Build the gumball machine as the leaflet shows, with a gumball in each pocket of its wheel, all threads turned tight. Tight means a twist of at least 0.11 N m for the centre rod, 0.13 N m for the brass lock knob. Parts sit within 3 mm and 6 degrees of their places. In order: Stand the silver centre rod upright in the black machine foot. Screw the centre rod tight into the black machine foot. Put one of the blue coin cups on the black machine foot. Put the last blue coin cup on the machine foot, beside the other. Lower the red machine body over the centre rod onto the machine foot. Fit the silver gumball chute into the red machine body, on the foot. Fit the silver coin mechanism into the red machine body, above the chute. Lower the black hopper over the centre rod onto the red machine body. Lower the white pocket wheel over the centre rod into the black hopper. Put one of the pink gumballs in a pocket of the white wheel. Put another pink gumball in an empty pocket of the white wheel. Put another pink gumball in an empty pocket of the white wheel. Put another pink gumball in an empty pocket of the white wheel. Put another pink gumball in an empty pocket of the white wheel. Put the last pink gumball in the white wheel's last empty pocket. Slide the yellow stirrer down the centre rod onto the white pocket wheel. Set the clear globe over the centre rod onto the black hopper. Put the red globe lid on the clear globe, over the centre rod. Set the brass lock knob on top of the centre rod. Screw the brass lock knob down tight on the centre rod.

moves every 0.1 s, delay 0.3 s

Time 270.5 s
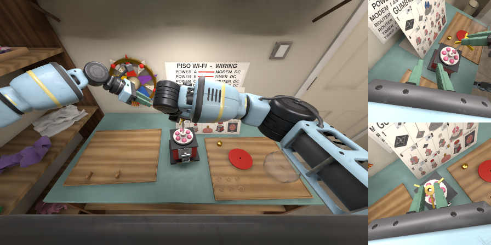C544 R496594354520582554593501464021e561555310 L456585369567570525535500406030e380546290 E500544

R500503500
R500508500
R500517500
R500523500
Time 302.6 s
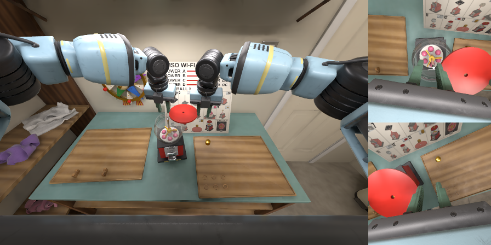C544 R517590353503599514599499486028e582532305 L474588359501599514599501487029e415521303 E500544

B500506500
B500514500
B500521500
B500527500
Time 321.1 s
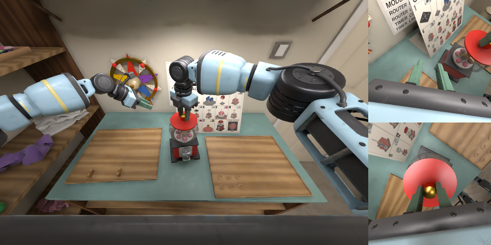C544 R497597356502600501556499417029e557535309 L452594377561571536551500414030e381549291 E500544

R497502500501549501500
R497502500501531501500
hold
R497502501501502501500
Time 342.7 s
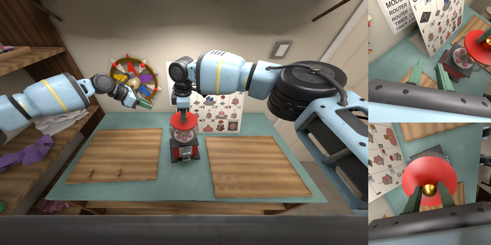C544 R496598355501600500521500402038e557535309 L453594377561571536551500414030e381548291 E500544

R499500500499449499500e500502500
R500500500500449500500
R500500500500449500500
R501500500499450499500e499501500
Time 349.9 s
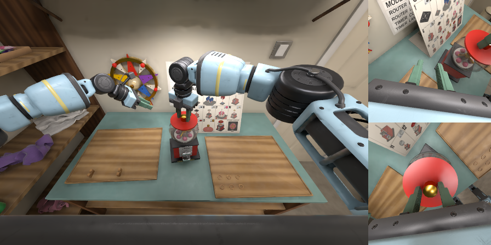C544 R496598355501600501592499462038e558537309 L453594377561571536551500414030e381548291 E500544

R500501500500450499500e500502501
R500500500499450499500
R500500500499449499500
R500500500499449499500e500501500
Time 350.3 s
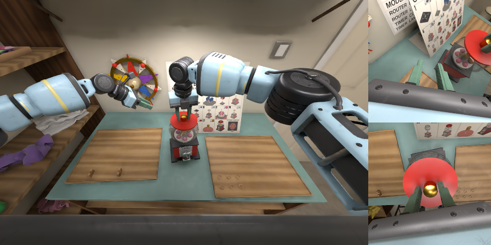C544 R496598355501600501593499537038e558538309 L453594377561571536551500414030e381549291 E500544

R500500500500449500500
R500500500500450500500
R500500500499450499500e499500499
R500500500499449499500
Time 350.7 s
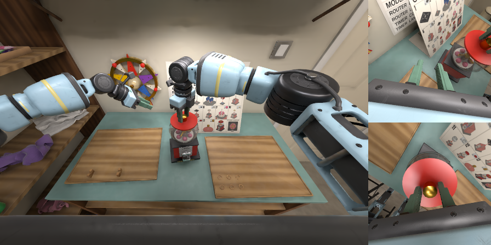C544 R496597355501600501532499595038e558539309 L453594377561571536551500414030e381548291 E500544

R500500500500449500500
R500501500500449500500
R500500501500450499500e499500500
R500500500499450499500
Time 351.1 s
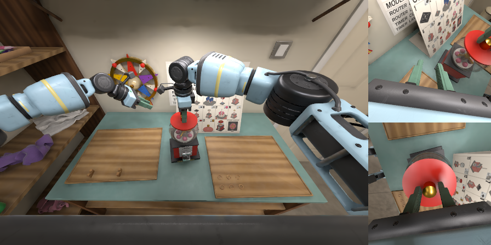C544 R496598355501600501466500594038e558540310 L453594377561571536551500414030e381548291 E500544

R500499500499453499500
R500500500500470500500
R500500500
hold
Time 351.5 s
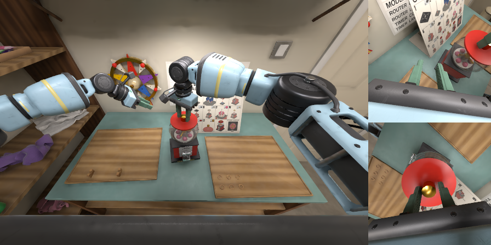C544 R496598355501600500412501547038e558541310 L453594377561571536551500414030e381548291 E500544

R500500500500500500492
hold
R499500500500500500492
hold
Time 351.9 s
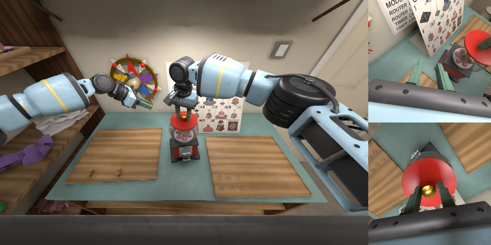C544 R496598355501600501408501538031e558541310 L453594377561571536551500414030e381548291 E500544

R499500501500504500500
R499500501500522500500e499496499
R499500500501541500492
R499500501501549500500
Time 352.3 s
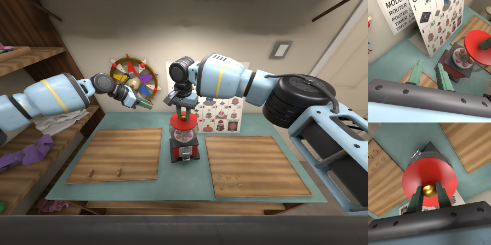C544 R496598355501600500408501540029e558541310 L453594377561571536551500414030e381548291 E500544

R499500501501551501500e499497500
R499500500501551501500
R499500500501551501500
R499500501501551501500e500497500
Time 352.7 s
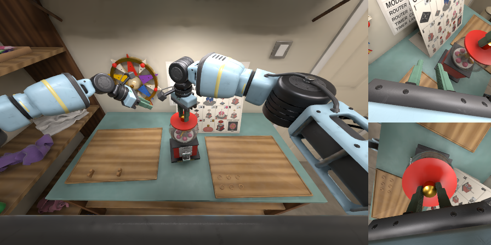C544 R496598355502600500462500593029e558540310 L453594377561571536551500414030e381549291 E500544

R499500501501551501500
R499500500502551501500
R499500500502551501500
R499500500501550500500e499496499
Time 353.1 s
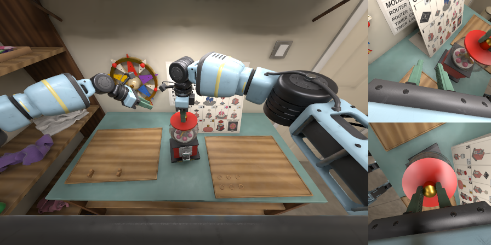C544 R496598355501600500528500596029e557539309 L453594377561571536551500414030e381548291 E500544

R499500500500550500500
R499500500501551500500
R499500500501551500500e500496499
R499500500501551501500
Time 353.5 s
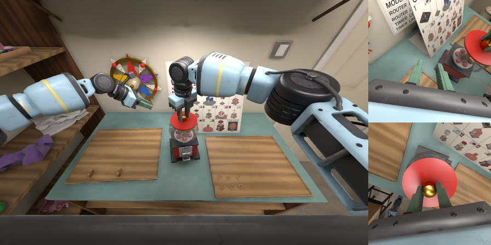C544 R496598355501600500587499549029e558538309 L452594377561571536551500414030e381548291 E500544

R499500500501551501500
R499500500501550501500e499496499
R498500500501550501500
R498500500501551501500
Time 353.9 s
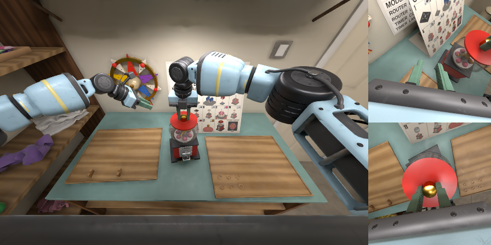C544 R496598355502600501594499466029e558537309 L453594377561571536551500414030e381548291 E500544

R498500500501551502500
R498500500501551502500e501495500
R499499500501552501500
R499499501501552501500
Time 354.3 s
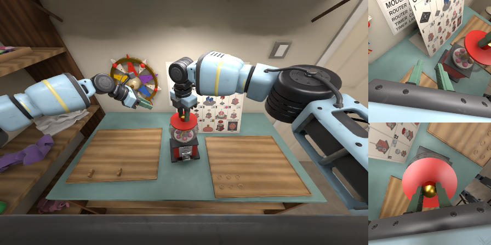C544 R496598356501600501545500410029e557537309 L453595377561571536551500414030e381549291 E500544

R499499501501548501500
R500499500500530500500
R500499500500511500500
hold
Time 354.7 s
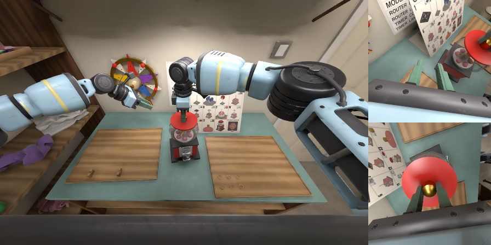C544 R496598356501600500476501403029e557535309 L453594377561571536551500414030e381549291 E500544

hold
R499499500501501500513
hold
R500500500
hold
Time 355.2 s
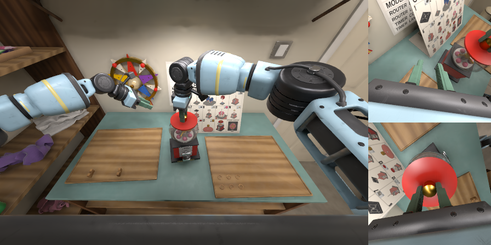C544 R496598355501600500472500404029e557535309 L453594377561571536551500414030e381548291 E500544

R501500500500500500508
R501493500e499493499
R501485500500500500515e500489498
R507478499e506487498
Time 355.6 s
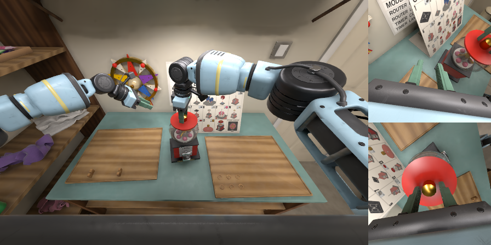C544 R496598356501600501472501404050e557535309 L453595377561571536551500414030e381549291 E500544

R516476497499500500515e516487498
R529477496e529485496
R540483494500500500515
R545484493
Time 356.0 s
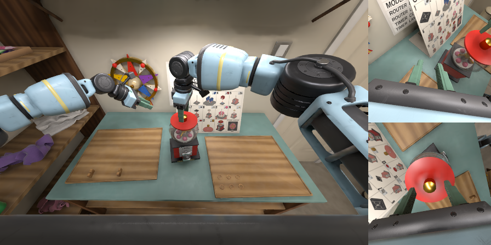C544 R498591355501600501472501404071e561529308 L453595377561571536551500414030e382549291 E500544

R545485493500500500513
R542487494
R538488494499500500504
R528491496e523494490
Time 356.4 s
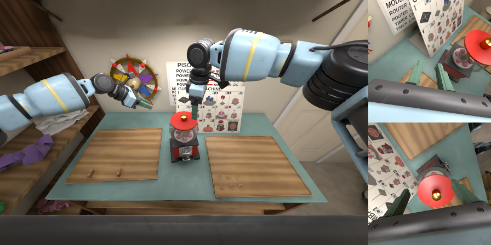C544 R515583353501600501472502404100e579525304 L453594377561571536551500414030e381548291 E500544

R517495497
R508498499
R502499500
hold
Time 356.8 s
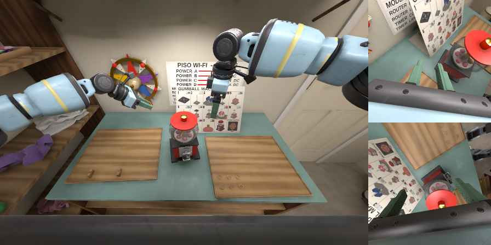C544 R530578351500600501472501404110e589523300 L452594377561571536551500414030e381549291 E500544

hold
L500500500500500500540
L500500500500500500540
L500500500500500500540
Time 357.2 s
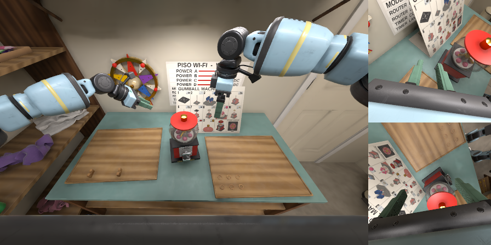C544 R531578350501600501472501404110e590523300 L453594377561571536551500414030e381548291 E500544

L500500500500500500540
L500500500500500500540
L500500500500500500531
hold
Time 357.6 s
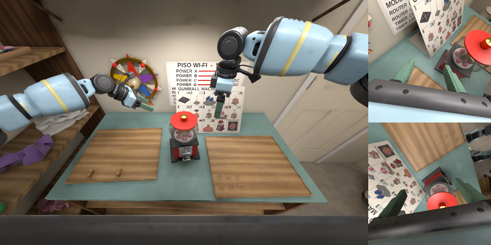C544 R531578350501600501472501404110e590523300 L453594377561571536551500414079e381548291 E500544

hold
hold
hold
hold
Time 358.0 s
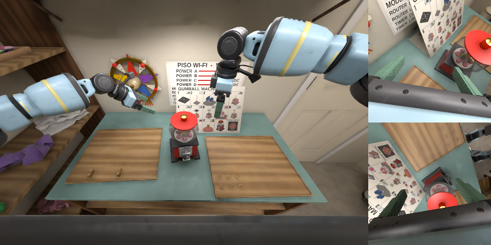C544 R531578350501600501472501404110e590523300 L453594377561571536551500414110e381549291 E500544

hold
L501500500
hold
hold
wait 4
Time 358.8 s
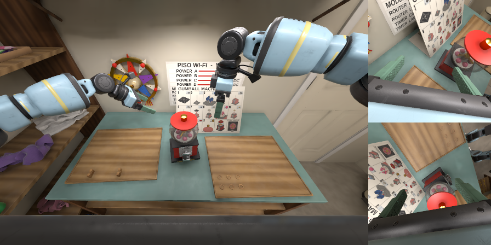C544 R531578350501600501472501404110e590523300 L453594377561571536551500414110e381549291 E500544

hold
hold
hold
hold
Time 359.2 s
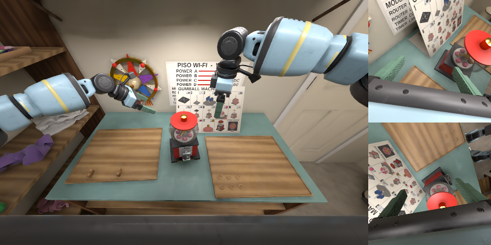C544 R531578350501600501472501404110e590523300 L453594377561571536551500414110e382548291 E500544

hold
hold
hold
hold
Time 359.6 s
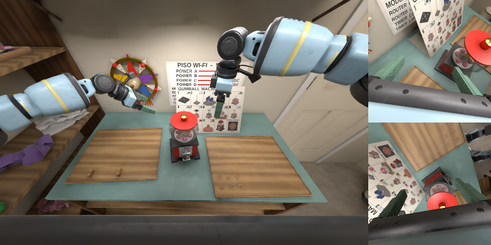C544 R531578350501600501472501404110e590523300 L453594377561571536551500414110e382548291 E500544

done
